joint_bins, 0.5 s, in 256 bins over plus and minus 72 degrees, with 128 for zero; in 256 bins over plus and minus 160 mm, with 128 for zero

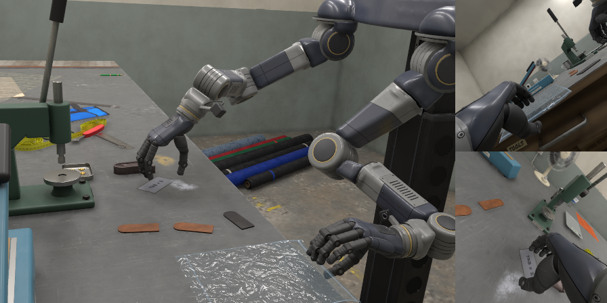R joints 14 62 -69 73 29 -74 47, 620 -27 40, 1 -1 -100, 100 10 1, 62, tips 15 9 124, 21 85 125, 4 88 125, -12 85 122, -28 86 109. L joints -22 39 124 97 52 -104 -105, 431 374 6, 78 -7 -62, -62 5 -79, 43, tips 15 -18 125, 21 -76 125, 4 -76 125, -12 -76 122, -28 -78 109. Torso joints 572. Camera 888 1002 463, -36 -87 -32, -93 36 6

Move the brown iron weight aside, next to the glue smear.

140 133 128 130 151 142 84 166 128 128 128 128 128 128 128 127 128 128 128 128 128 129 128 128 128 128 128 128 128 128 73 128 122 128 128 135 128 128 134 128 128 135 128 128 135 128 128
